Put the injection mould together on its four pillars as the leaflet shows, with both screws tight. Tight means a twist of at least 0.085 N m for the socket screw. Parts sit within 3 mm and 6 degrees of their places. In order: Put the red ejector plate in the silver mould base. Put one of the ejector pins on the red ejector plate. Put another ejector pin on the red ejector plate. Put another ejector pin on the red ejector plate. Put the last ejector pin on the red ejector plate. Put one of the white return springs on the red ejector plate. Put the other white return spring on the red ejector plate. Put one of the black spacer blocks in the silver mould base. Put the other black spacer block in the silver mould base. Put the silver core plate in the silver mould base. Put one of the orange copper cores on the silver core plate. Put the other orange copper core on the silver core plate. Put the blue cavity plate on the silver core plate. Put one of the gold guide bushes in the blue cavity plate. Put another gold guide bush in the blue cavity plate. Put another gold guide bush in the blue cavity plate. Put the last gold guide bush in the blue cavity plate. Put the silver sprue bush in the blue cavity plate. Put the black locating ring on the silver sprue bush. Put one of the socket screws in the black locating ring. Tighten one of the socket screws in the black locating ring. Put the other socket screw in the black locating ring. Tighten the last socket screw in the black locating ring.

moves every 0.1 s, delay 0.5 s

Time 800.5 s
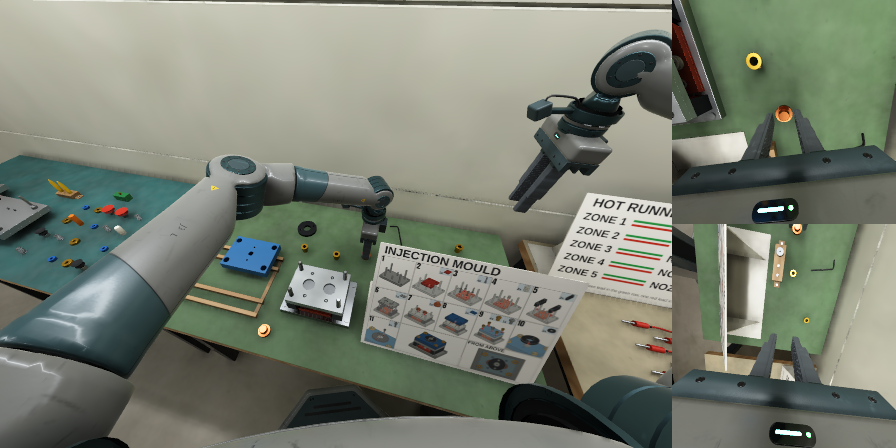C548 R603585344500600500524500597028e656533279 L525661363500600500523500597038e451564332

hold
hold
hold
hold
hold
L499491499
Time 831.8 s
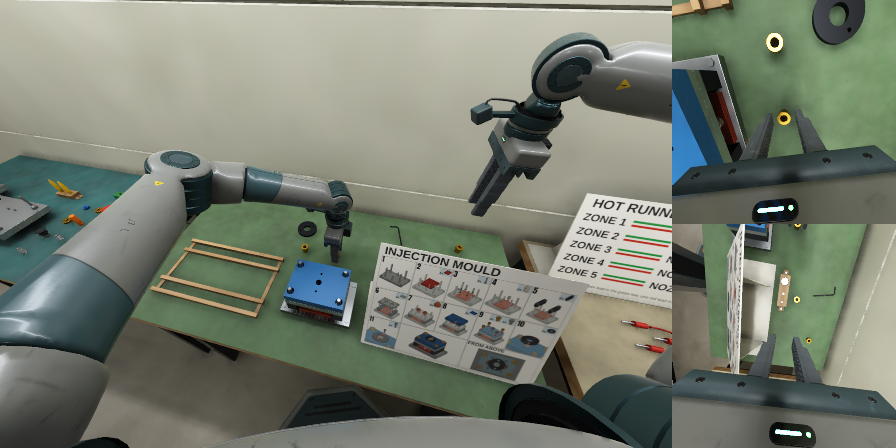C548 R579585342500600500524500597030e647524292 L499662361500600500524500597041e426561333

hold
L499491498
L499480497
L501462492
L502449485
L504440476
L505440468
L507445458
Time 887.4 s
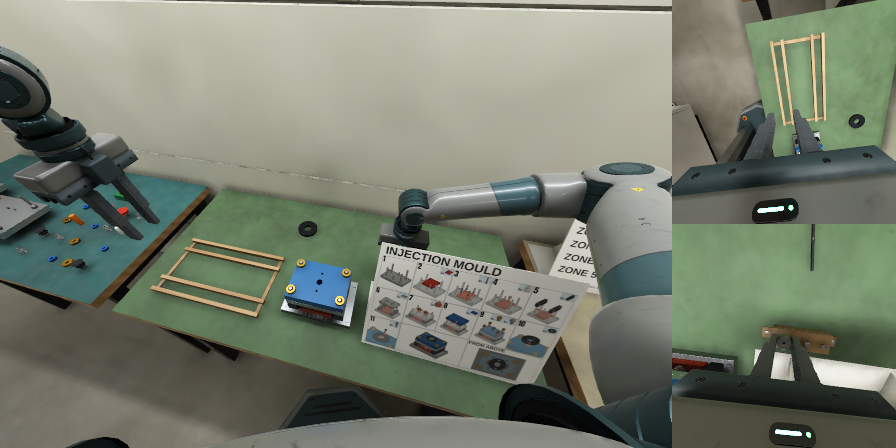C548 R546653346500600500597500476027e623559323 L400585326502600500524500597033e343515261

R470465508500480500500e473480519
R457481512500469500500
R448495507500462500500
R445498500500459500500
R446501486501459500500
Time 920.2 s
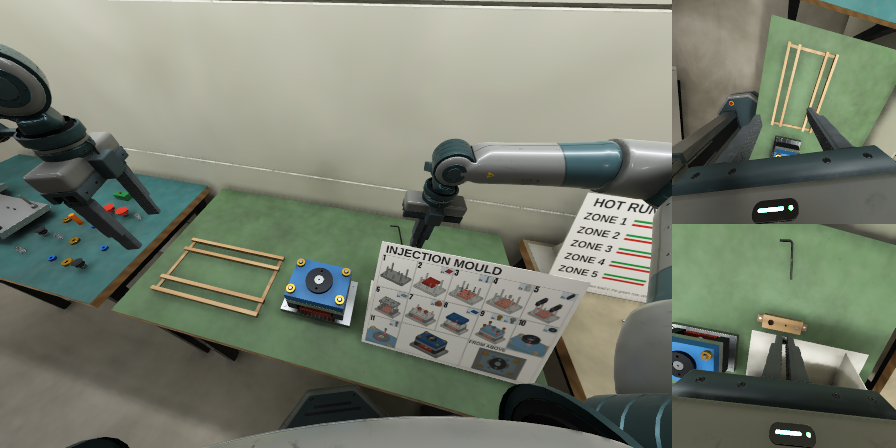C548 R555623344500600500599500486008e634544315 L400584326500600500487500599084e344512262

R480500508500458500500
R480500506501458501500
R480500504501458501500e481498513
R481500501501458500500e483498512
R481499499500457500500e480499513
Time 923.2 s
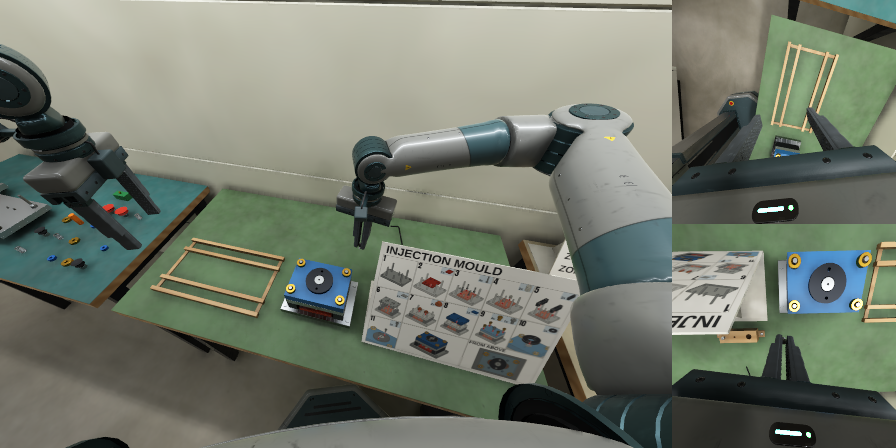C548 R515623343500600500406500535008e599543338 L400584326500600500487500599084e344512261

R481503489500458500500
R481501490500458500500e478499506
R481501490500458501500
R481501490500458501500
R481503489500458501500
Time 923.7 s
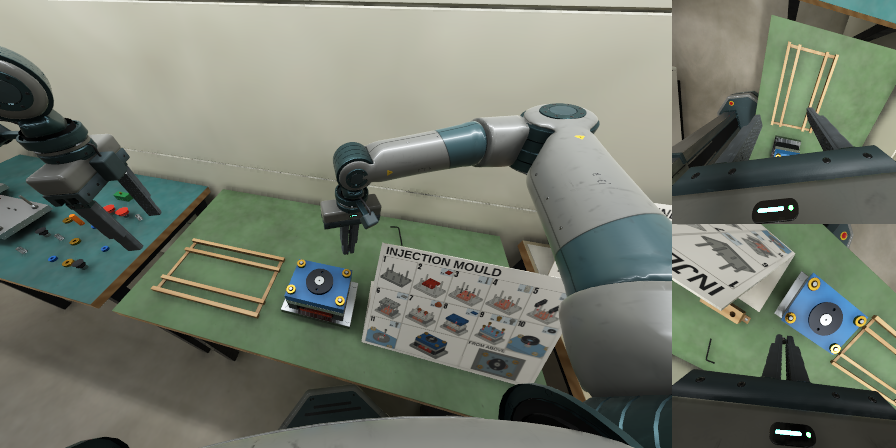C548 R506624339500600500406500467008e589544342 L400585326500600500487500599084e344513261

R481502490501458500500
R481503490501457500500
R483504491501459500500
R487508493500470500500
R493511495500482500500
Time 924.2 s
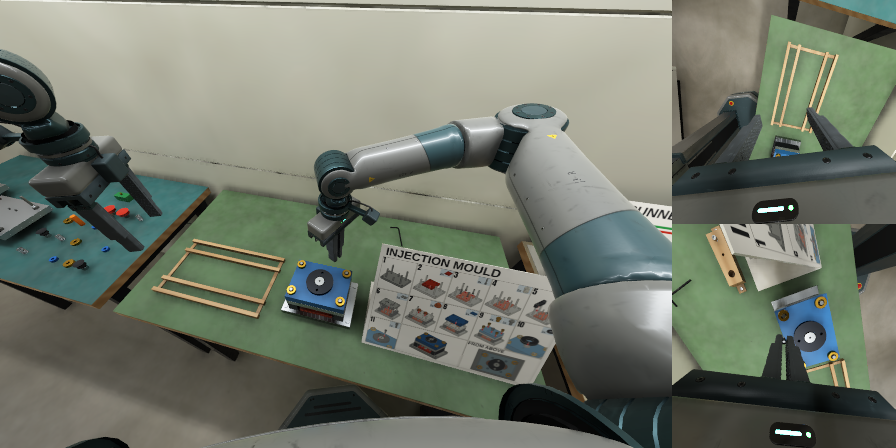C548 R498626335500600500439500421008e581545344 L400586326500600500487500599084e344513262

R497509497
hold
hold
hold
hold
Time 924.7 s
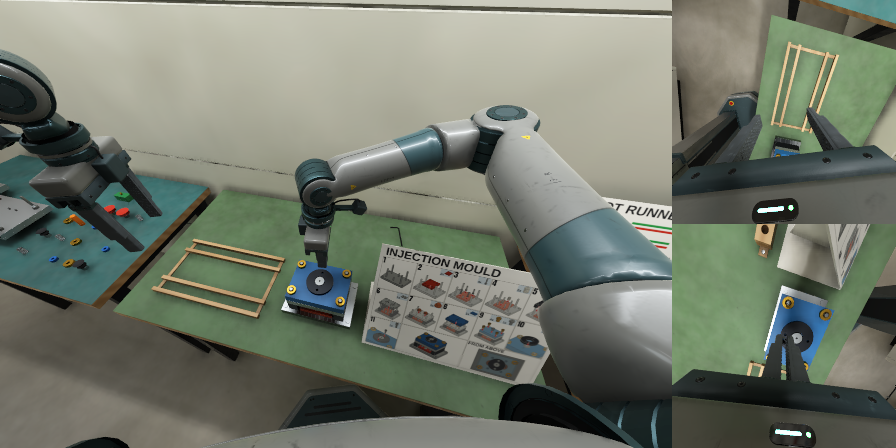C548 R490628331500600500495500400008e572546345 L400586326500600500487500599084e344513262

hold
hold
hold
hold
hold
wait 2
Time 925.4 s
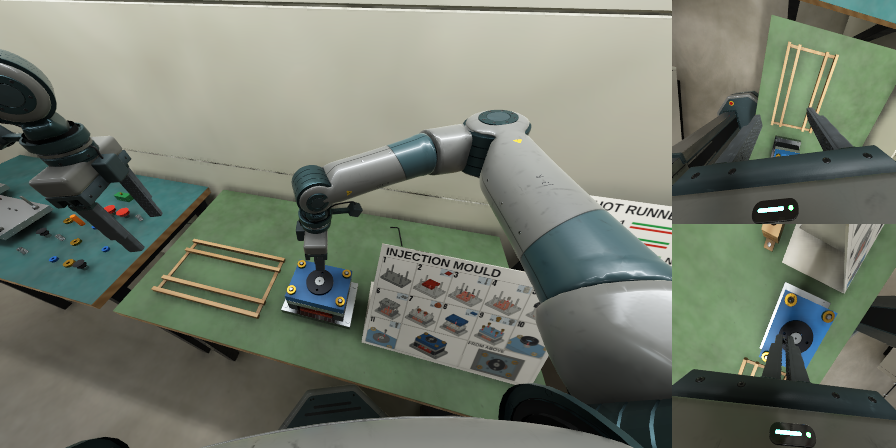C548 R489630331500600500501500400008e571548346 L400586326500600500487500599084e344513262

hold
hold
hold
R502499499
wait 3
R503504499
R504508499
R504511499
R504510499
R503509499
R502506499
R501503499
R501501499
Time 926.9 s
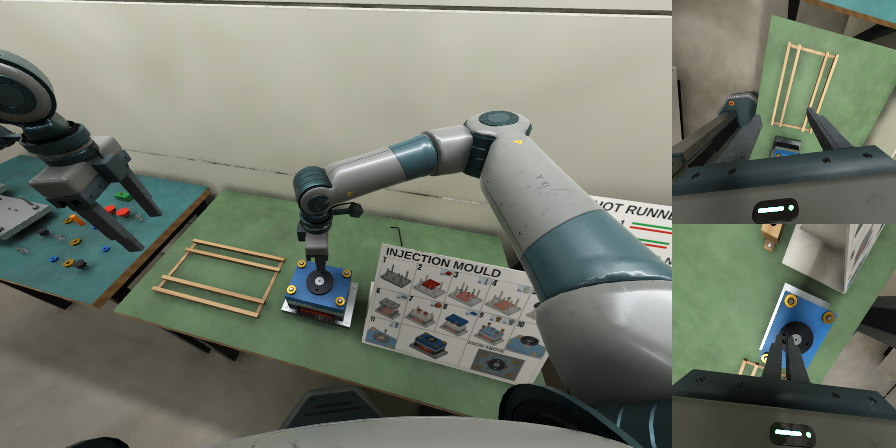C548 R490632331500600500501500400008e572549346 L400586326500600500487500599084e344513262

hold
hold
hold
R501501499
R501503499
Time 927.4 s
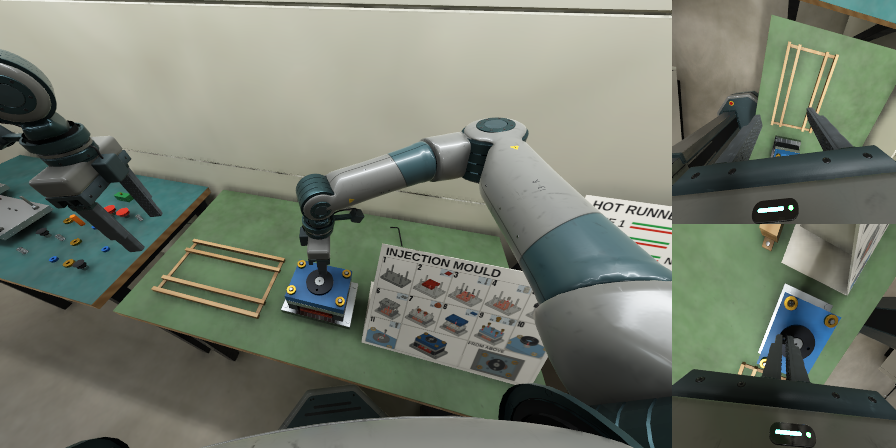C548 R490635331500600500501500400008e572551345 L400586326500600500487500599084e344513261

R501505499
R501505499
R501504499
hold
hold
hold
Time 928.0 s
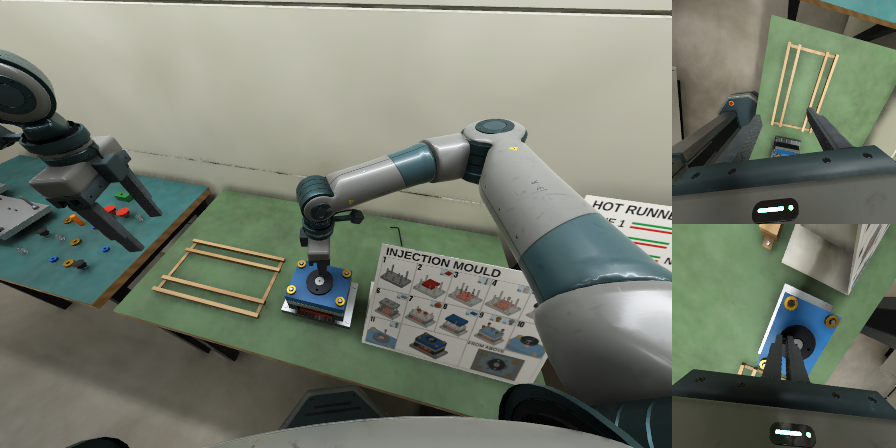C548 R490636331500600500501500400008e572552345 L400586326500600500487500599084e344513262

R501502499500523500500
R501502499500546500500
R501502499500564501500
R501502499500568501500
R501502499500570501500
R501502500500570500500e500511499
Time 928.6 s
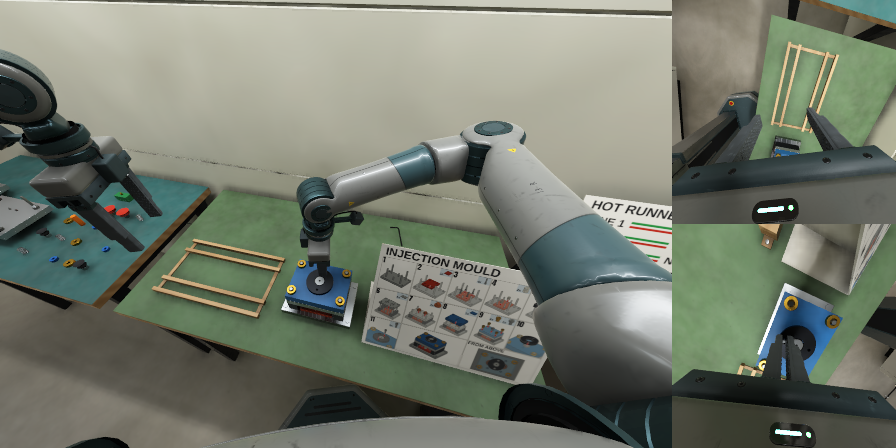C548 R490637331500600500500500400008e572553346 L400586326500600500487500599084e344513262

R501502500500570500500
R502501500500570500500
R502501500500570500500
R502501500500570500500
R502502500500570500500
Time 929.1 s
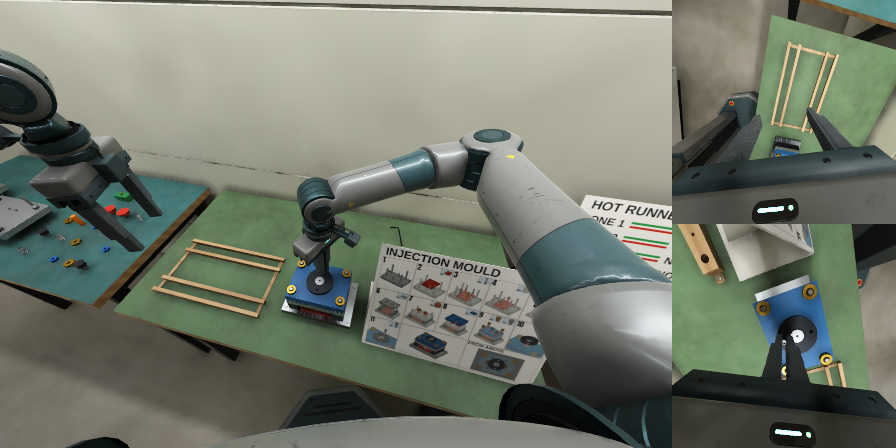C548 R490637331500600500420500440008e573558345 L400586326500600500487500599084e344513262

R502502500500570500500e501512498
R502502500500570500500
R502501500500570500500
R503501500500571500500
R503501500500572500500
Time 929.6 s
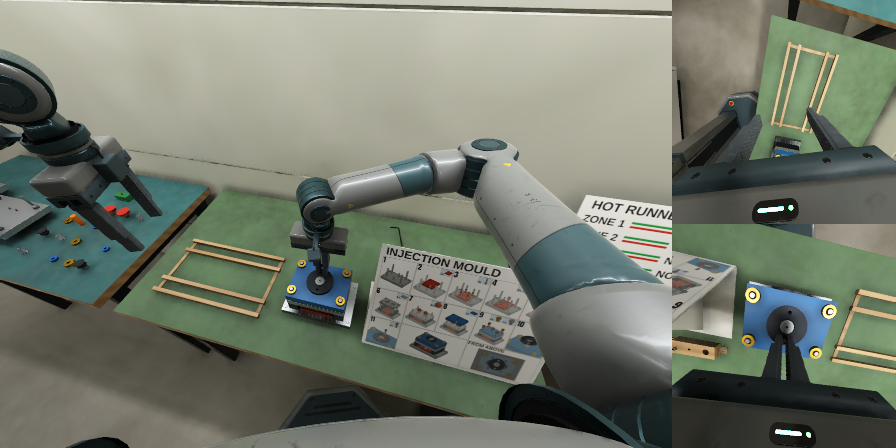C548 R490637331500600500404500529008e573561345 L400586326500600500487500599084e344513262

R503501499500573500500
R503501499500573500500e500514497
R503501499500573500500
R503501499500573500500
R503501499500573500500
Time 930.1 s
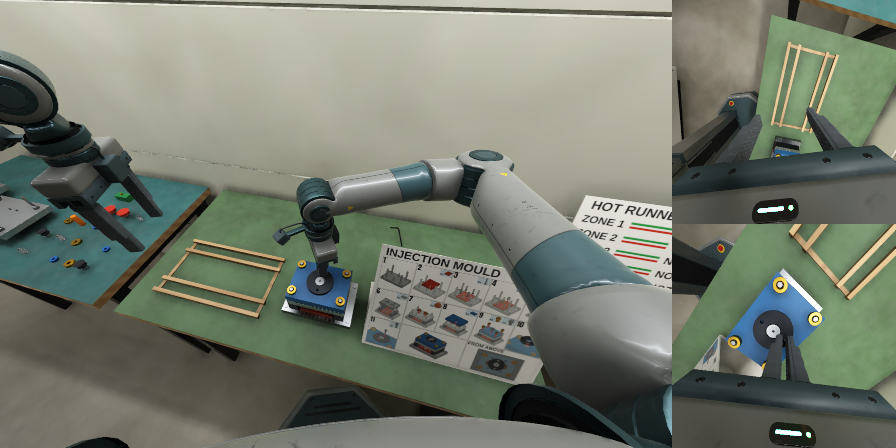C548 R490637331500600500487500599008e574568343 L400586326500600500487500599084e344513262

R503501499500573500500
R503501498499574500500
R502501498499574500500e498516496
R502501498499574500500
R502501498499573500500
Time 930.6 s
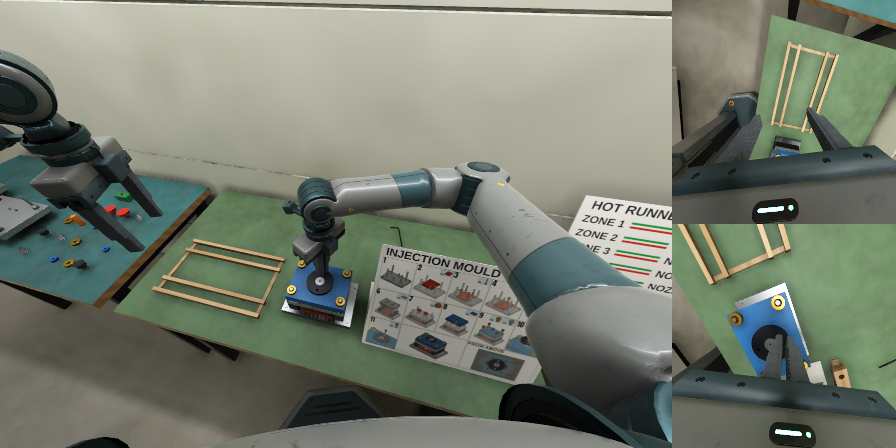C548 R490637331499600500575500566008e574573342 L400586326500600500487500599084e344513262

R502501498500564500500
R502501499500542500500
hold
hold
hold
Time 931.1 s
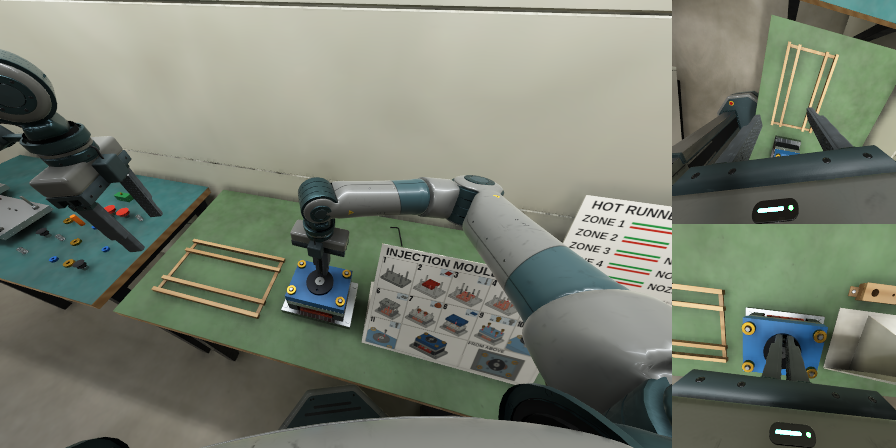C548 R490637331500600500593501463008e574580340 L400586326500600500487500599084e344513262

hold
R501501499e500497501
Re501485505
Re501473508
Re502464510
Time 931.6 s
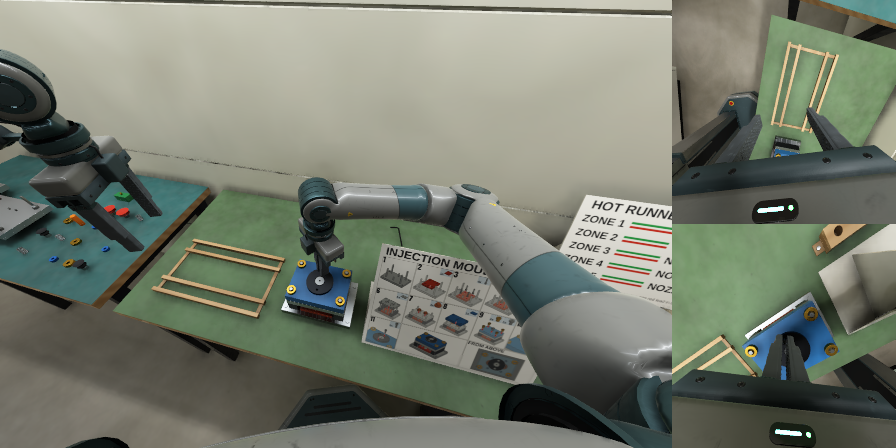C548 R490637331500600500557500418008e573584339 L400586326500600500487500599084e344513262

Re501461510
Re500461509
Re498466507
hold
hold
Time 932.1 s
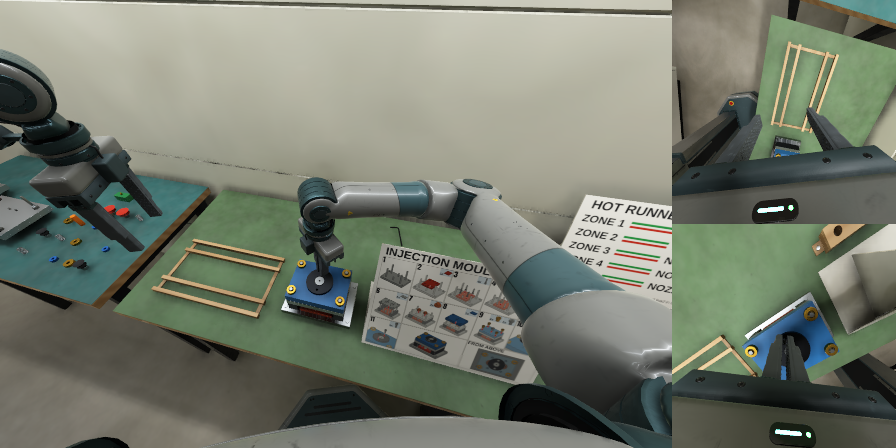C548 R490637331500600500557500418008e574576342 L400586326500600500487500599084e344513262

hold
hold
R501501499500497500510
R501501499500491500508
R501501499500471500500e499494501
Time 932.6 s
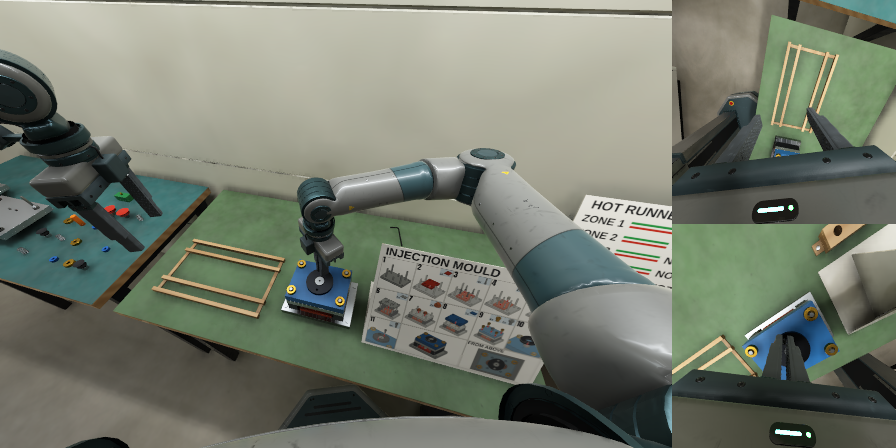C548 R490637331500600500557500418008e574564344 L400586326500600500487500599084e344513262

R501500499500451500500
R501499499500436500500
R501499499500430500500
R501499499500429500500e499487502
R501499499500429500500
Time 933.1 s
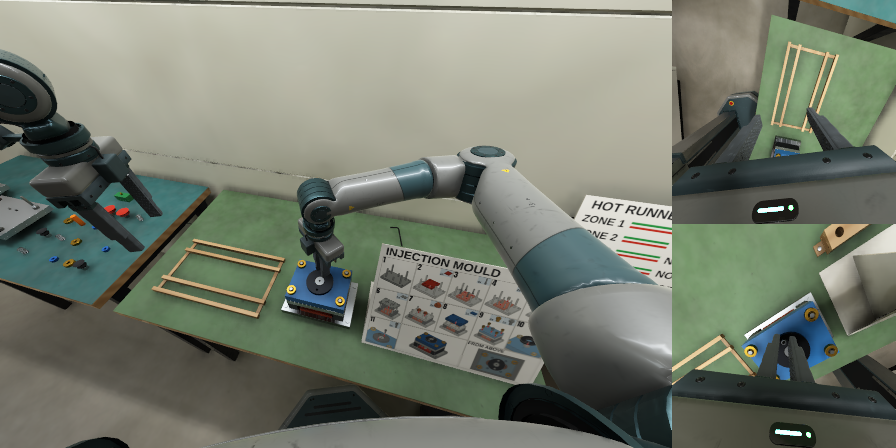C548 R490638331500600500562500421016e573564344 L400586326500600500487500599084e344513262

R501499499500429500500
R501499499500429500500
R501499499500429500500e498489501
R501500499500429500500
R501500499500429500500
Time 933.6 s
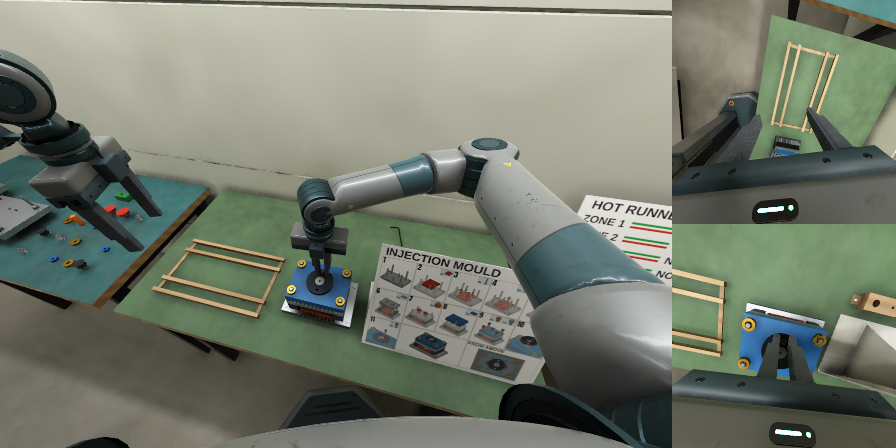C548 R490638331500600500600500505016e573558345 L400586326500600500487500599084e344513261

R501500499500429500500
R501499499500429500500e500490501
R501499499500428500500
R501499499500428500500
R501499499500429500500
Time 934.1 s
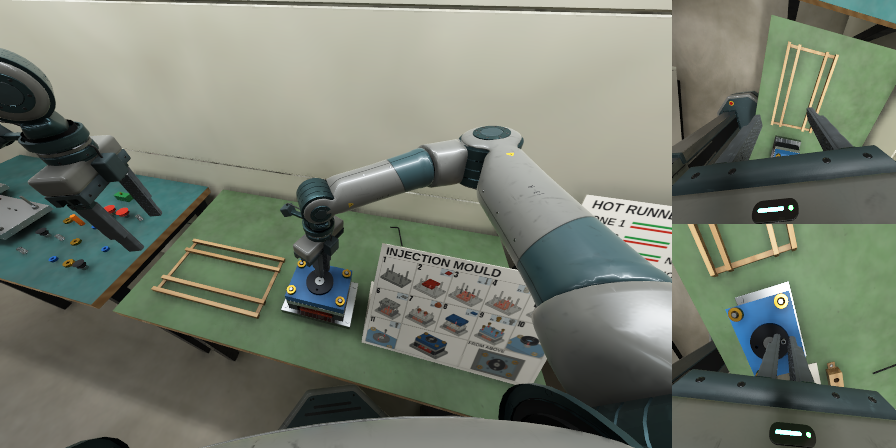C548 R490638331500600500543500590016e572554345 L400586326500600500487500599084e344513262

R501499499500429500500e498491501
R502500499500429500500
R501500499500429500500
R501499499500429500500
R501499499500429500500e496494500
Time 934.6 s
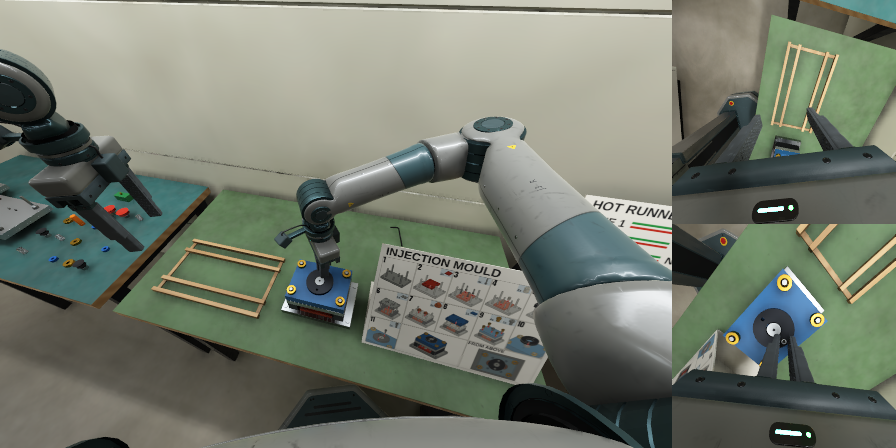C548 R490638331500600500441500581016e571550346 L400586326500600500487500599084e344513262

R501499499500429500500
R501500499500429500500
R501499499500429500500e496494500
R501499499501429500500
R501499499501432500484
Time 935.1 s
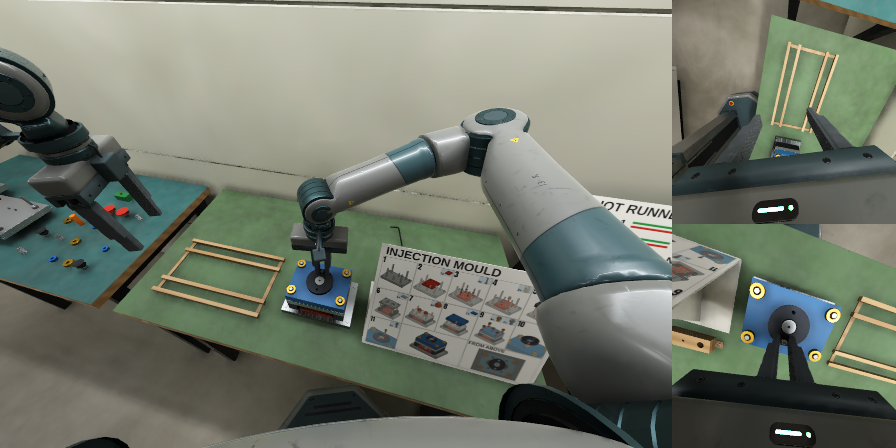C548 R490638331500600500401500488016e570547346 L400586326500600500487500599084e344513261

R501500499501449500500
R502500499500474500500
R502500499500511500500e498499500
R502500499500541500500
R502500499500561500500
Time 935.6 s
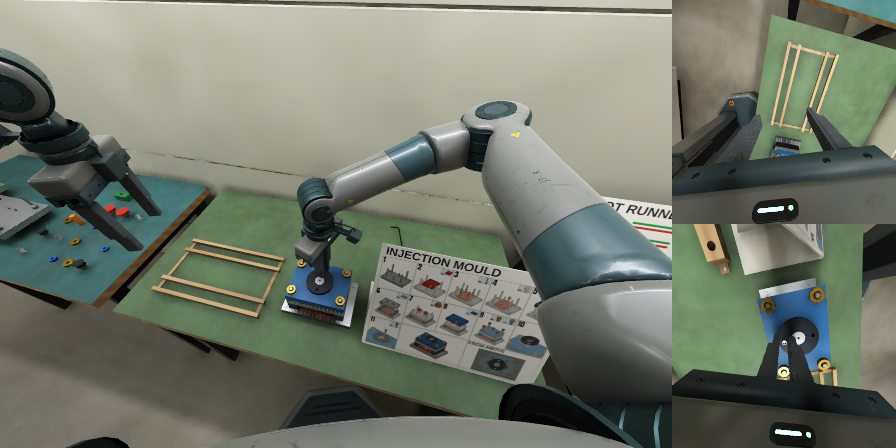C548 R490638331500600500463500407015e569544346 L400586326500600500487500599084e344513261

R502500499500568500500
R502500499500569500500e501507500
R502500499500569500500
R502500499500569500500
R502500499500569500500
